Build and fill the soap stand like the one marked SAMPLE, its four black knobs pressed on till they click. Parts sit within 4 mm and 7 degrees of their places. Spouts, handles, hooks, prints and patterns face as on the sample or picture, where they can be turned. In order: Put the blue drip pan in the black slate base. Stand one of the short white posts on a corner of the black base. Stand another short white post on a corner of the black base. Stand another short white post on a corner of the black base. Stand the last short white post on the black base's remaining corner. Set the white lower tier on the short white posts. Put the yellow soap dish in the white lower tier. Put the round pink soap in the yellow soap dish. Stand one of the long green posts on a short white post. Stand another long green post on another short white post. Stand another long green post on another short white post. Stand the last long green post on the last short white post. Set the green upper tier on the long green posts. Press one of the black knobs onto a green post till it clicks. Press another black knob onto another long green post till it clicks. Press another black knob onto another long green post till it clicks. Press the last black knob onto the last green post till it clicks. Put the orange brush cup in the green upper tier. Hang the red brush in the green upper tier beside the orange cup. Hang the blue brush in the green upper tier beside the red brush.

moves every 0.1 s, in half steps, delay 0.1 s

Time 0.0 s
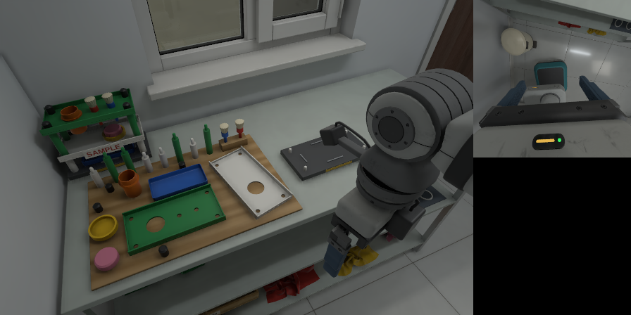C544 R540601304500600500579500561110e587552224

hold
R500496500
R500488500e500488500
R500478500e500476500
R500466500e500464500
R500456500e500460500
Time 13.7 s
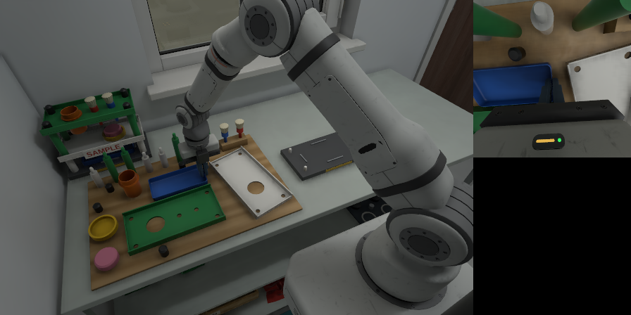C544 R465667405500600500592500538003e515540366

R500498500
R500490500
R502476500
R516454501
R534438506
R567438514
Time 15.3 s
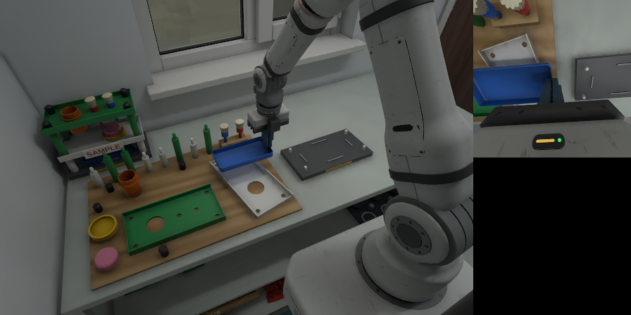C544 R516650417499600500592501538002e548520366

R618498526
R618500526
R618500526
R618502526
R616504526498500500500
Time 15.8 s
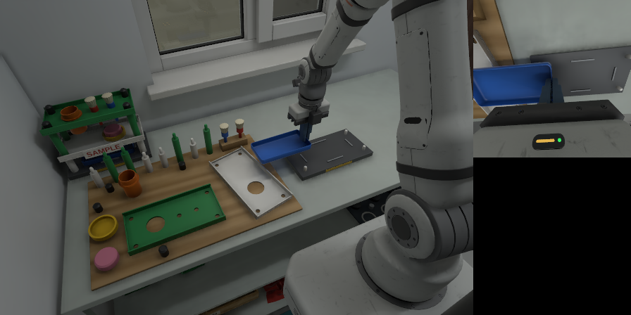C544 R549650425499600500592501538002e563518369

R616510526
R614518526
R603528522
R587536519
R557538513
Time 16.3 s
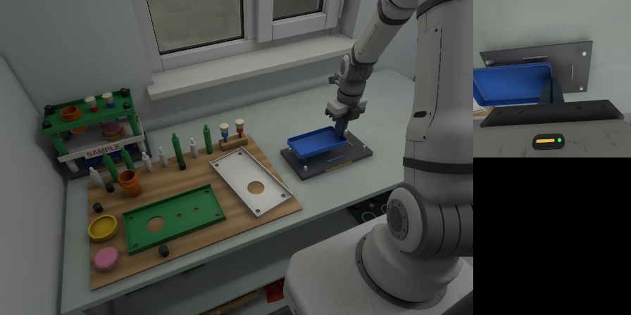C544 R577654432499600499592502538002e577522375

R526532507
R506518502
hold
hold
hold
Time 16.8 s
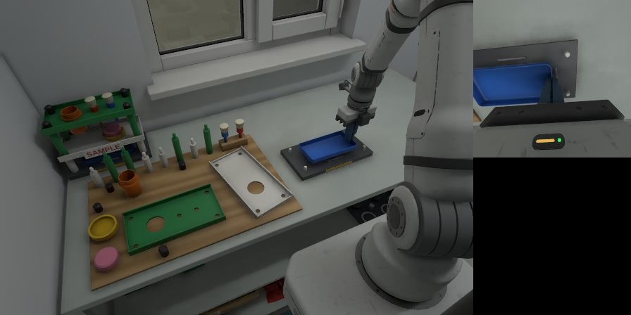C544 R585660434499600499592501538002e581526380

hold
R500500502
R502504506
R504506508502500498500
R504508508
R502508506
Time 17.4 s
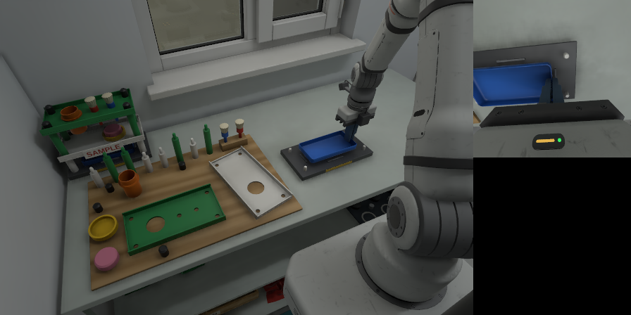C544 R585661434499600499592501538002e581526381

R500510504
R500512502
R500512500
R500510498
R500510498
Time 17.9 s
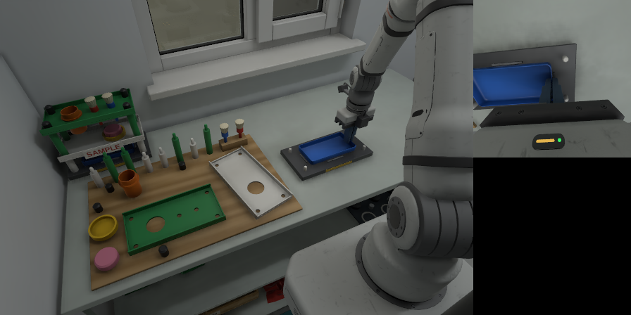C544 R586664436500600500592500538002e581528383

R500500500
hold
hold
hold
hold
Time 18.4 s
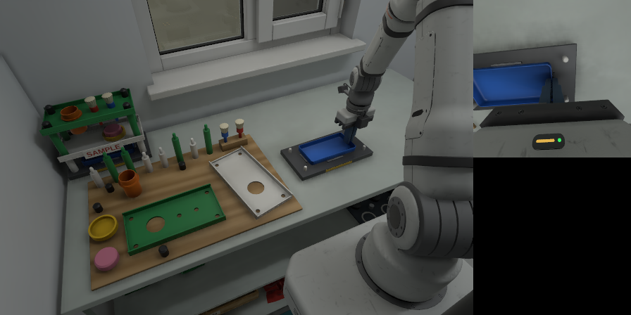C544 R586664436500600500592500538002e582528383

hold
R500500498
R500498496
hold
R500500498500498500511
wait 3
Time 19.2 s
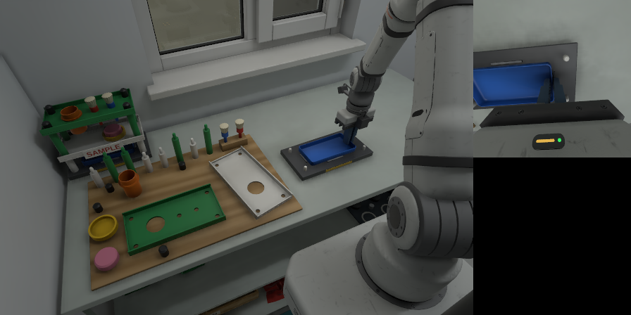C544 R586664435500600500592500539011e581528383

hold
hold
R498474500
R488450499500498500500
R458434498502490500500
R426436496502482502525
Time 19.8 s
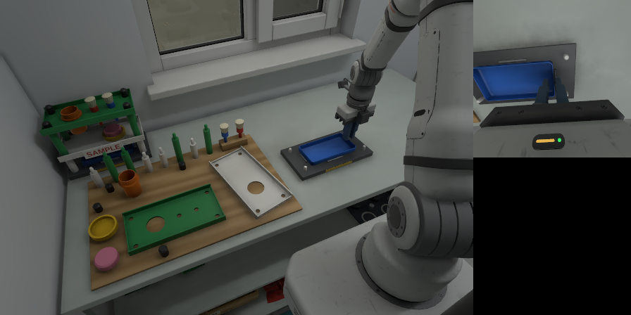C544 R585659435500600500592500539013e581526380

R400446498502476502500
R390460496504474502500
R384472496504472504500
R382476497504470504500
R384476496502470504500
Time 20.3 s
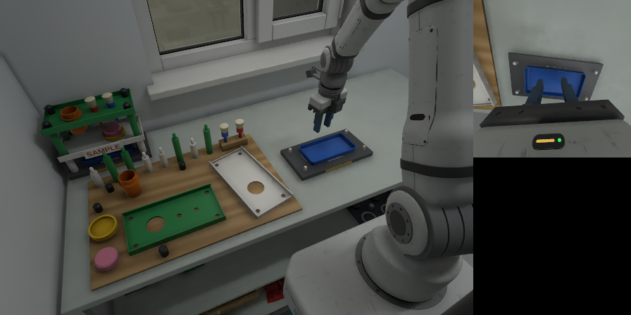C544 R558646433498600503581500559038e569519371

R384474496502472504500
R382474499502472506500
R382476497502472506500
R382476497504472504500
R382476495504472504500
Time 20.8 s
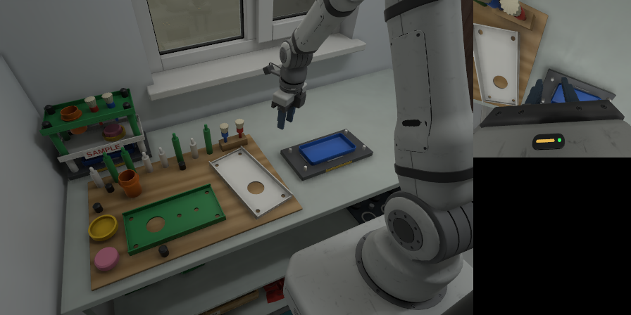C544 R531641432495600504565500576038e557518366

R382474495502470506500
R384474496502470506500
R384476496502472506500
R382476497502472504500
R382476497500472504500
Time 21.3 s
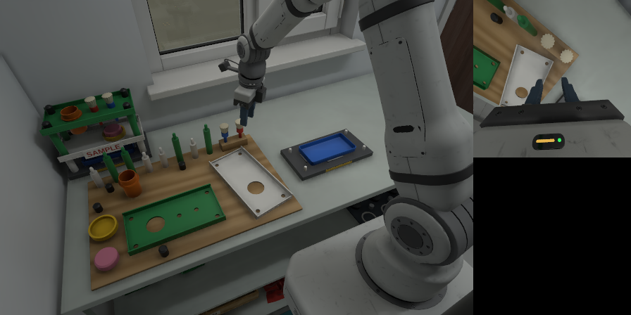C544 R501634430490599505544500590038e546520364

R382474497500472506500
R382476495500472506500
R382482495502472506500
R388508494502472506500
R402536495500476506500
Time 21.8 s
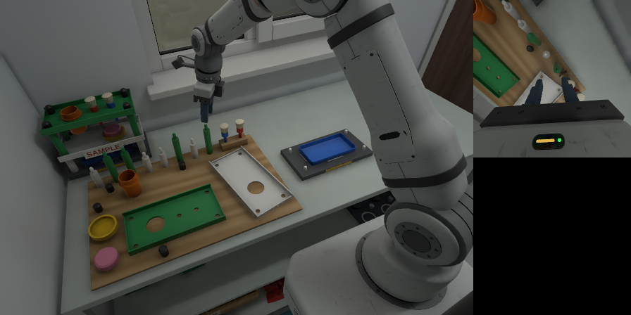C544 R467628428485599503518500598038e533526365

R434566498500484504500
R466580500500492502500
R490566499
R498542500
R500518500
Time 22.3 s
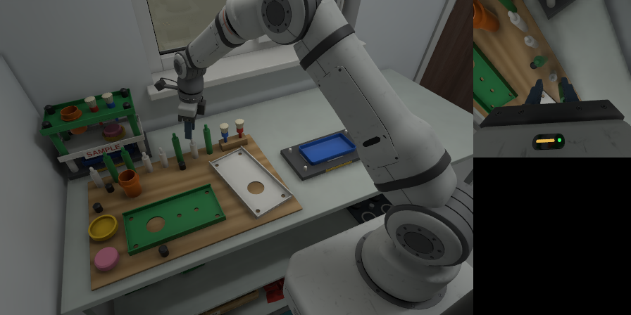C544 R455644427483599501508500600038e522537370

hold
R502500500
hold
hold
hold
R500516500500498500500
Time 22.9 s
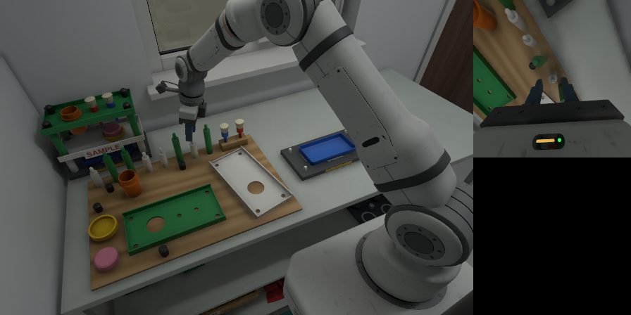C544 R455645427483599501508500600038e521538371

R500534502
R500552502
R500554502
R502548498
R500534500
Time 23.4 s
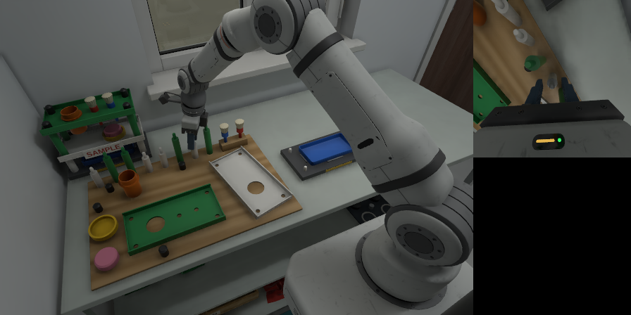C544 R455656427483599501507500600038e519542374

R500518500
R500506500
hold
hold
R500498500500500500473
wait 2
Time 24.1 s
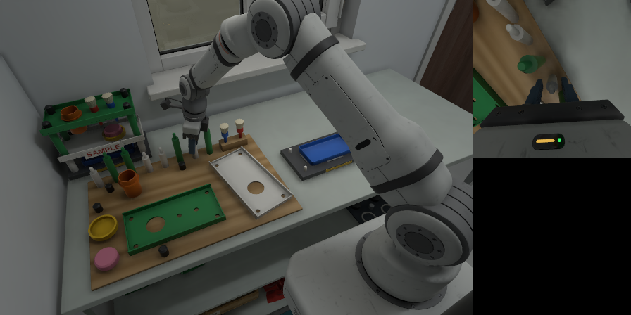C544 R455659427483599501507500600038e518544375

hold
hold
hold
R500498500
R500484500
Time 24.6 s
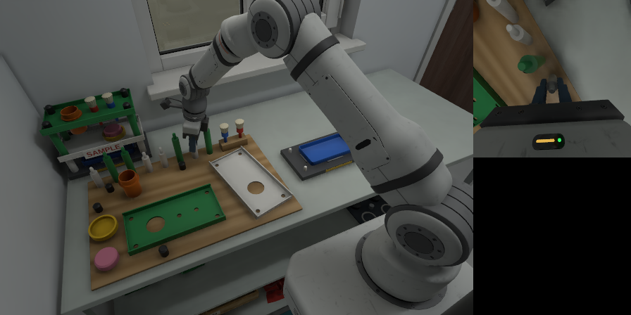C544 R455659427483599501507500600021e518544375

R500464500
R500434500
R502410500
R506392500
R512386501500502500500
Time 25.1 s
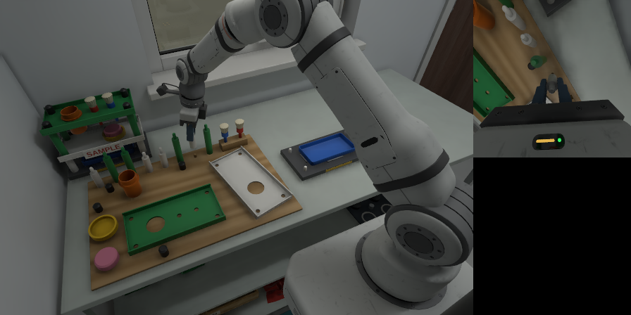C544 R455647427483598501507500600021e521539372

R526386505500506500500
R544396506500512500500
R573426510500518500500
R597458513500524500500
R611494516500526500500
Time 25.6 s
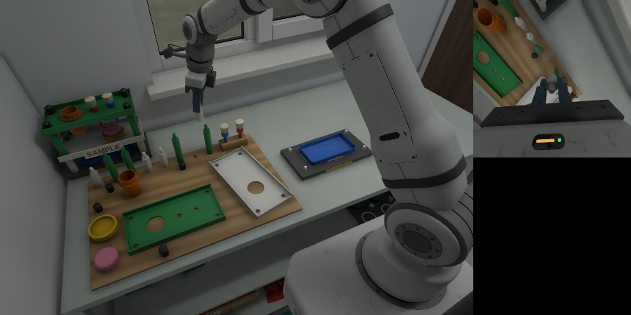C544 R467620429482598503517500599021e532526364

R617512516500528498500
R617524516500528498500
R617524518500528498500
R617524518500528500500
R617524516500528500500
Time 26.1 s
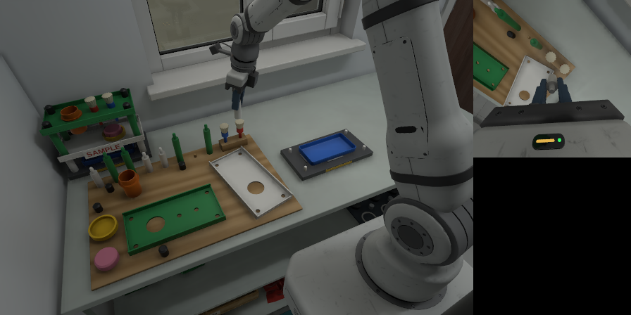C544 R496624434484598507540500592021e546518362

R615524516500528500500
R615522516500528498500
R615522516500528498500
R617524516500528498500
R617524516500528500500
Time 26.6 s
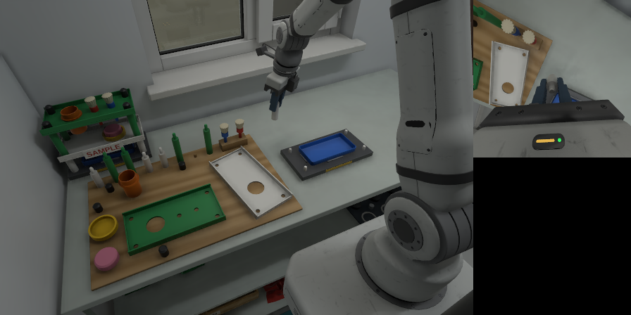C544 R526630439486598511561500579021e558516363

R617524518500528500500
R617524516500528498500
R617524516500528498500
R615522516500530498500
R615522518500530500500
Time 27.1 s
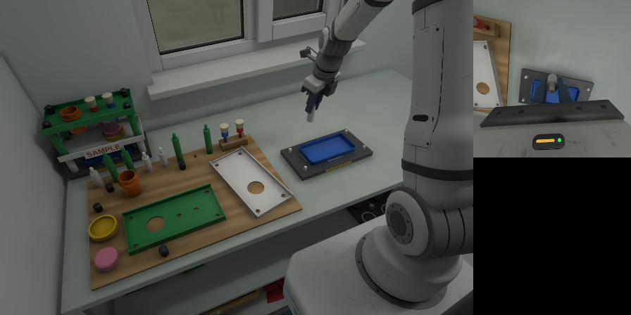C544 R556636444489598514579500561021e569516367

R615524516500528500500
R613530516500526498500
R601538514500524498500
R583544511500520498500
R550540507500512500500
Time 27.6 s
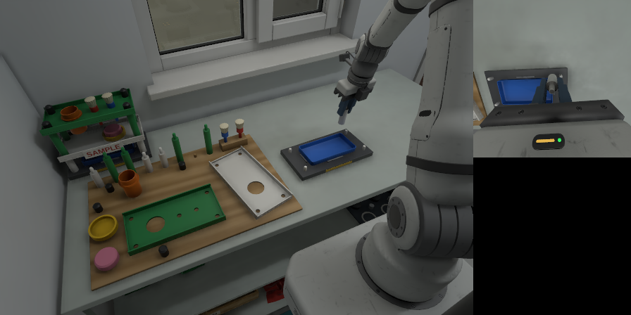C544 R581643448492599515590501543021e580520373

R520532503
R502518498
R498506498
hold
hold
hold
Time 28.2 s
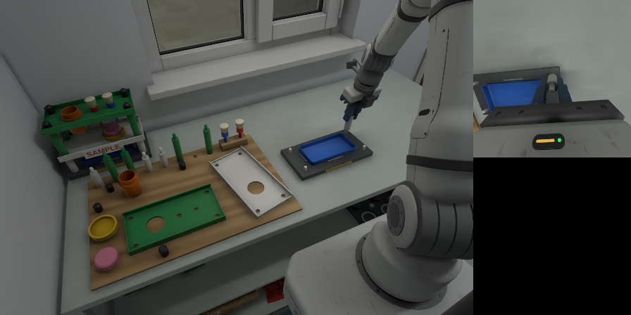C544 R588650449493599516593501538021e584524377

hold
R498504500500500498500
R498508502
R498512500
R500512500
R500512498
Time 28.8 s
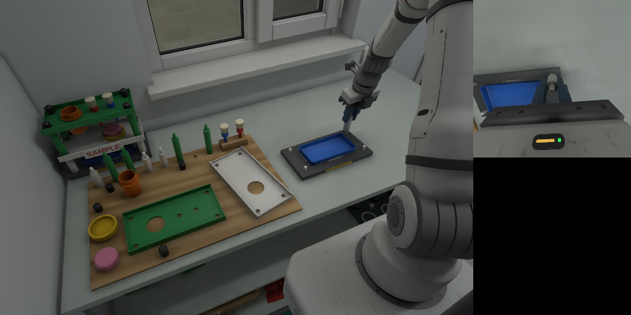C544 R587651449494599516593500538021e583524378

R500512500
R500512500
R500514500
R500516500
R500518500
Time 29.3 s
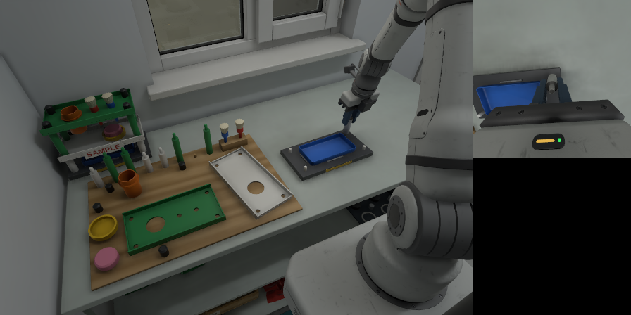C544 R588654449494599516593499538021e584526380

R500520500
R498520500
R498520502
R500520502
R500524502
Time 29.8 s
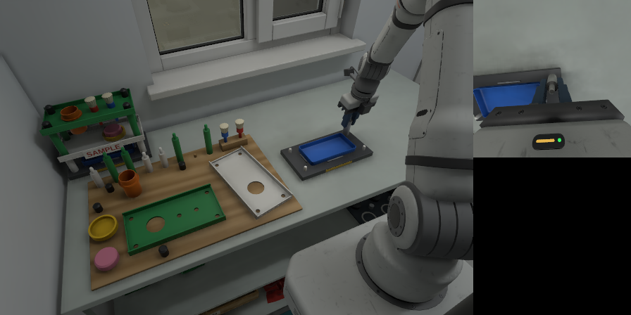C544 R588656449494599516593500538021e584527381

R500502502
hold
hold
hold
hold
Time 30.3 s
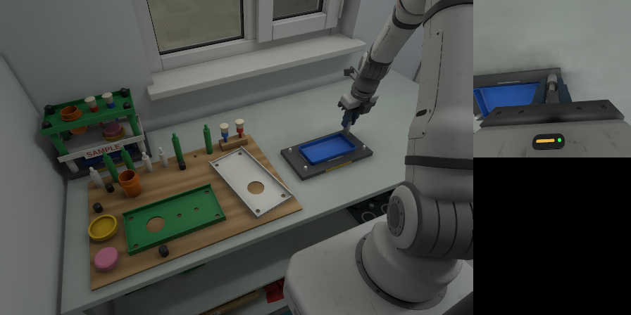C544 R588656449494599515593500538021e584527381

hold
R500502502500500500511
hold
R498502500
hold
hold
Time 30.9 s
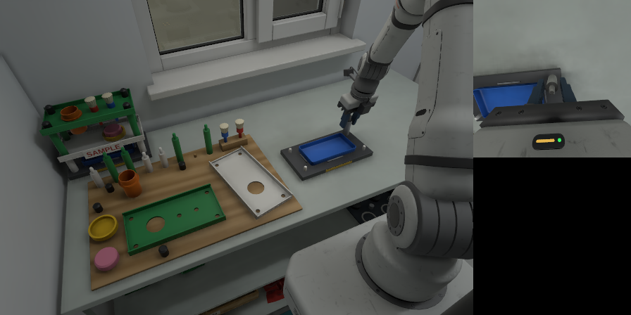C544 R587657449494599515593500538032e584527381

hold
R502476500
R500448500
R490416499
R476404495500498500500
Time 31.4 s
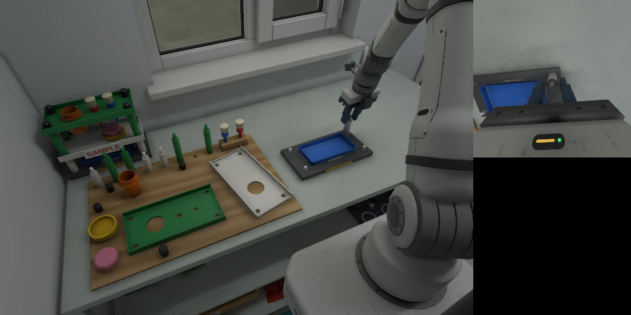C544 R587650449494599515593500538032e584525378

R449408491500496500500
R425426484500492500506
R401456481500490500500
R391480478500490500500
R387496478500490500500
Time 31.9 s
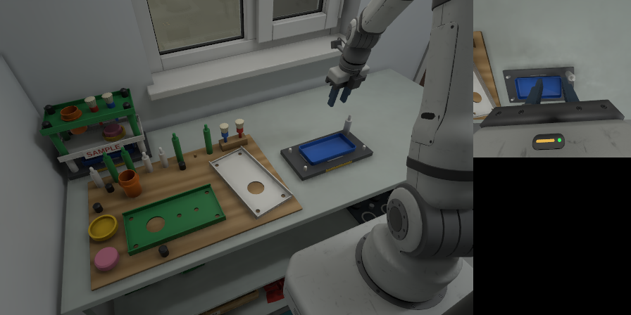C544 R570632446493599516590499543038e576515365

R385500478500490502500
R385500478500488502500
R385500476498488500500
R385500476500488500500
R385500478500490502500
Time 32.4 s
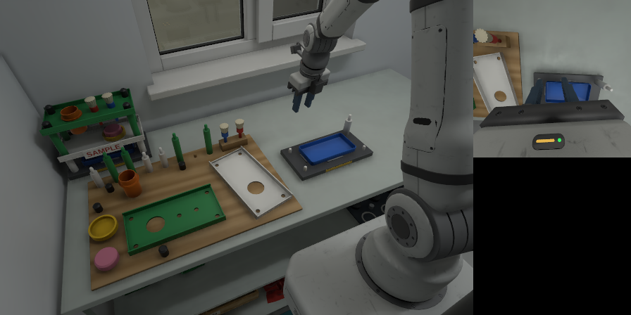C544 R544631440492599515586499551038e565514362

R385500478500490502500
R385500478500490502500
R385500478500488502500
R385500478500488502500
R385500478500488500500
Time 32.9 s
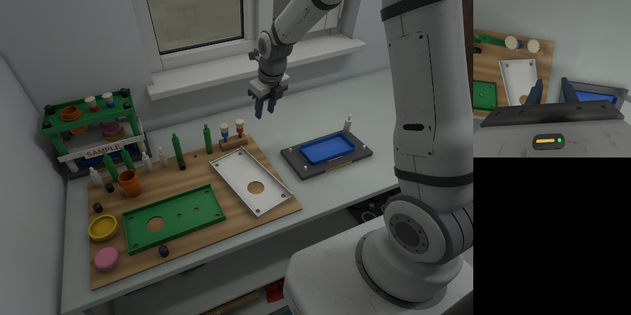C544 R511631433490599514580500559038e553515360

R385500476500490500500
R385500478500490502500
R387500478500490502500
R385500478500488502500
R385500476500488500500
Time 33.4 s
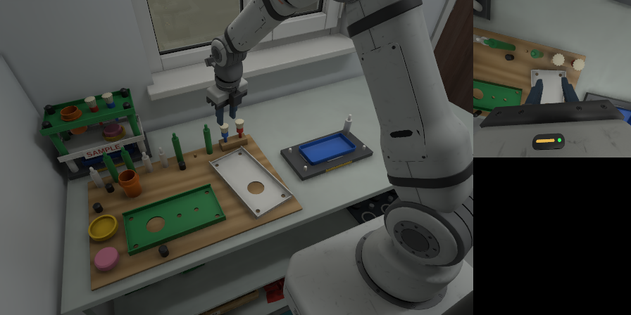C544 R482632426489599513575499567038e540520361

R385500476500488500500
R385500478500490502500
R385500478500490502500
R385498478500490502500
R385498478500488500500
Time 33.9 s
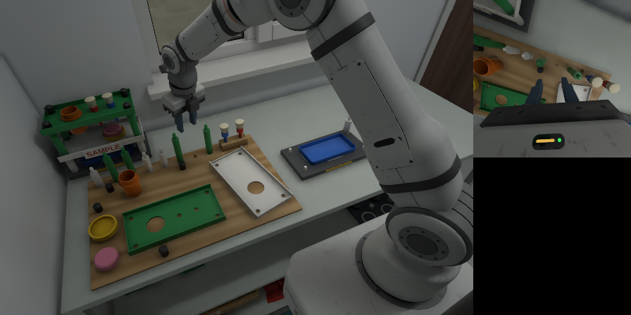C544 R453632420488599512568499574038e524528361

R387502478500488500500
R387512478500488502500
R393524480500490502500
R417546485500492502500
R445562489
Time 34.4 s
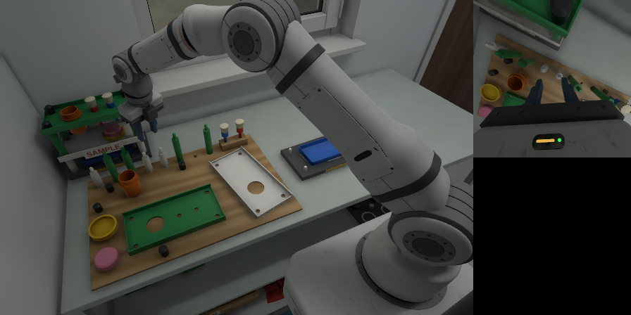C544 R424635414487599511560499580038e508543361

R476556495
R492536498
R500516500
hold
hold
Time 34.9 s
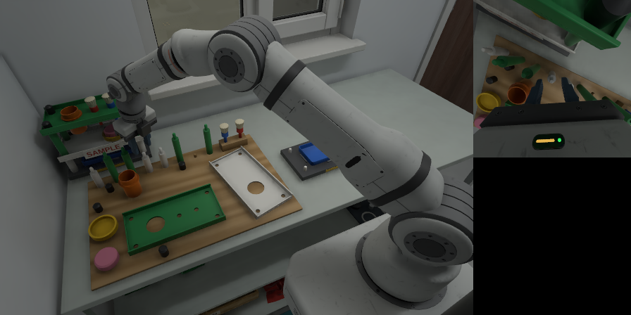C544 R419645413486598511560500580038e502552362

hold
hold
R500518498500498500500
R498536496
R498554496498498498500
R500556498
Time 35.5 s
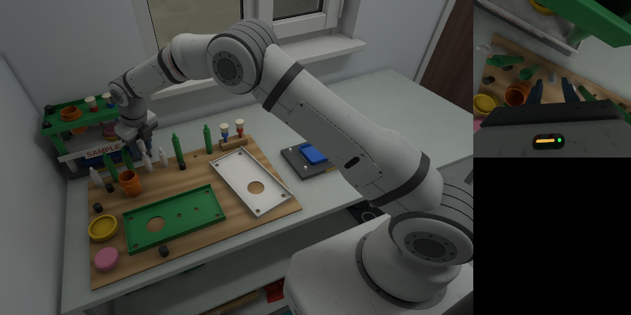C544 R419650412486598510559500581038e501553362

R502550500
R500536500
R500518500
R500506500
hold
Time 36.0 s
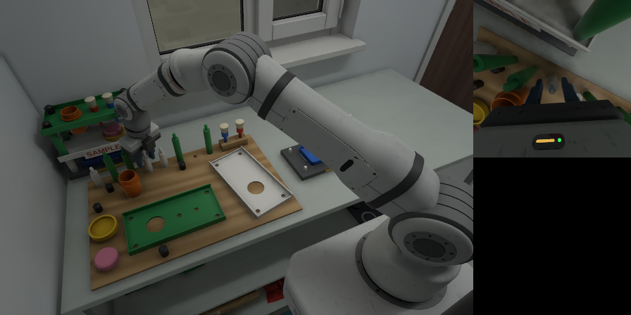C544 R419659412487599510558500581038e498559364

hold
R500500500500500500473
hold
hold
hold
hold
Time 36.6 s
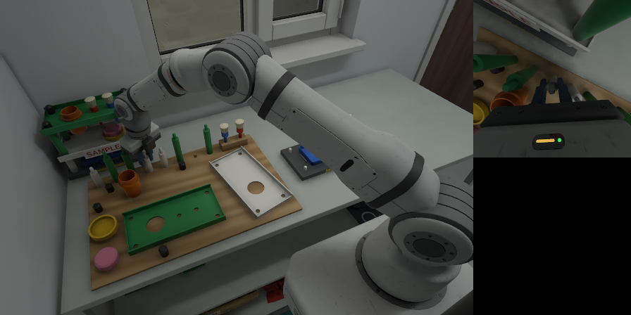C544 R419659412487599510558500581022e498559364

hold
R500490500
R500474500
R502448500
R506422500
R518402501500502500500
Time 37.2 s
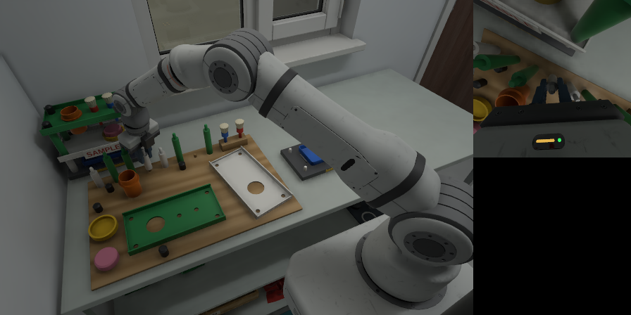C544 R419656412486599510558500581021e499556363

R532392502500504500500
R554396505500508500500
R575410508500510500500
R595432511500514500500
R607452512500514498500
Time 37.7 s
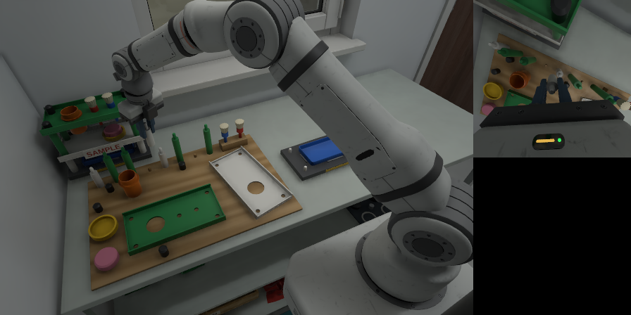C544 R427632413486599510562500579021e511539360

R617472512500516498500
R621490511500516498500
R621502511500518500500
R619508511500516500500
R619512511500516500500
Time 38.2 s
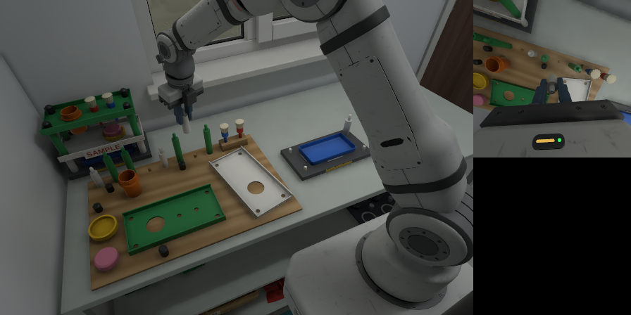C544 R459623417488598512573500569021e529523356

R621512511500516498500
R621512513500518498500
R619512513500516498500
R619512511500516498500
R619514511500516500500
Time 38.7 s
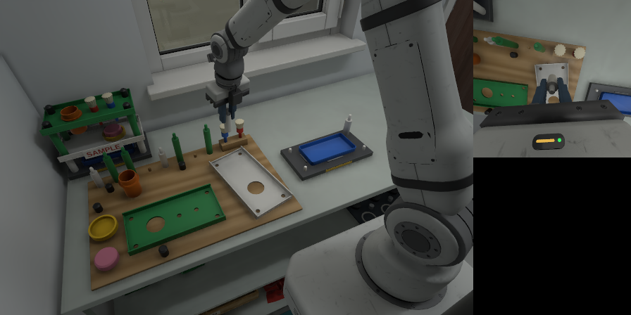C544 R489626421490599514582500558021e544515354

R619518511500518500500
R619524511500516498500
R615534512500516498500
R609546510500516498500
R595560509500514500500
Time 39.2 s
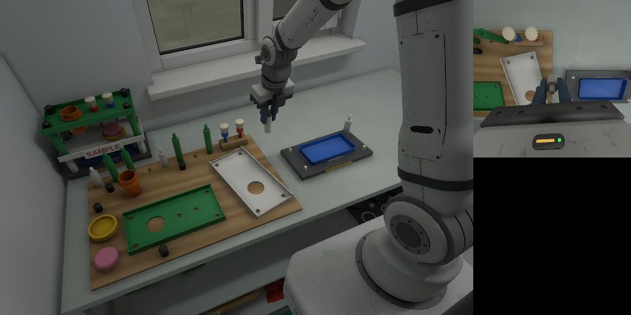C544 R516631425492599515588500547021e556512355

R575572508500510500500
R548570505500506498500
R524554503500504498500
R508532500
R502514500
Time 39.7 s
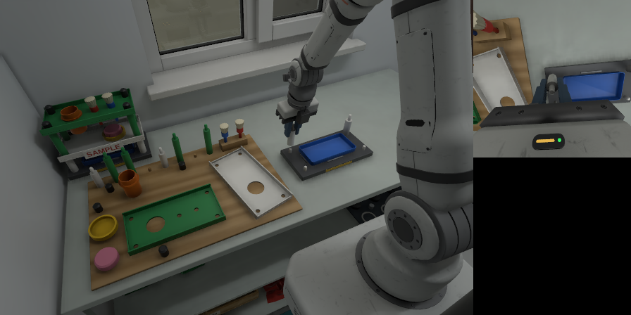C544 R536647427494599515593500538021e559516365

hold
hold
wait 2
R498502500
R498506500498500500500
R498510500
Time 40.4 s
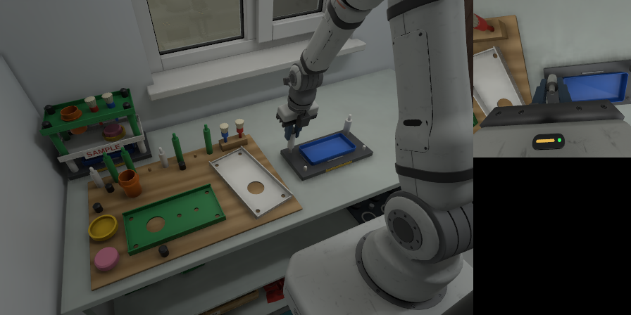C544 R536650427494599515593500537021e558517366

R500512500
R500512500
R500510498
R500510500
R500512500
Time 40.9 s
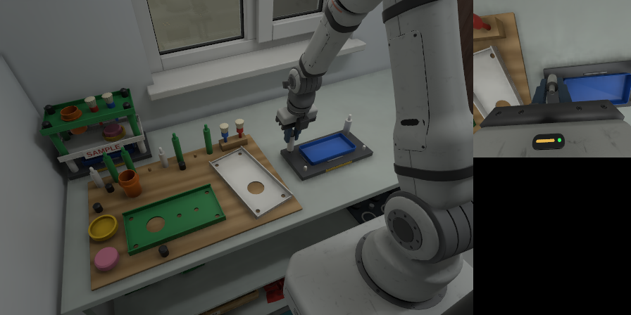C544 R536653427494599515593500537021e557519368

R500516500
R500516500
R500516500
R500518500
R500520500
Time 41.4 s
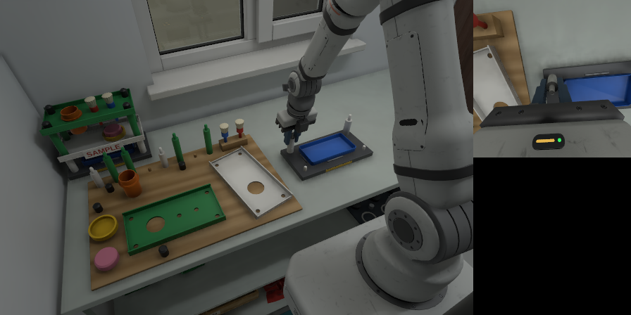C544 R536655427494599515593500537021e557520370

R500520500
R500520500
R500524500
R498502502
hold
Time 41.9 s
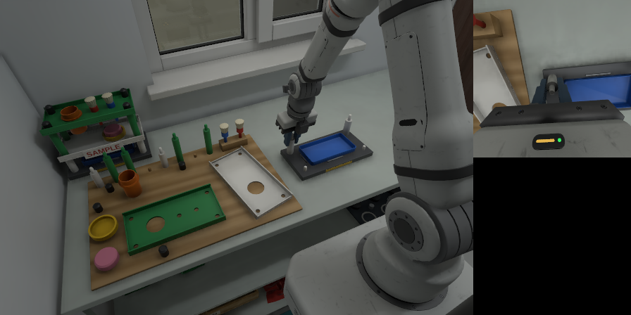C544 R536656427494599515593500537021e556521371

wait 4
R500500500500500500500
hold
hold
hold
R500500500500500500511
hold
hold
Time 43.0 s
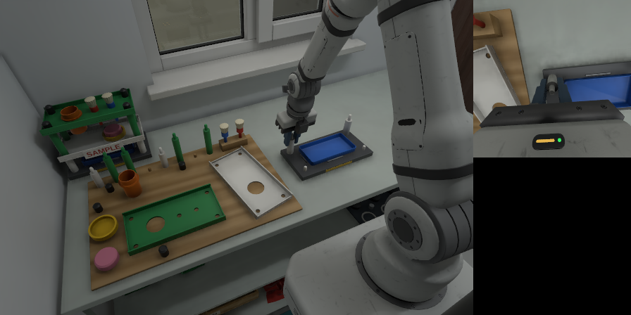C544 R536656427494599514593500537021e556521371

hold
hold
hold
R500476500500500502500
R498450500
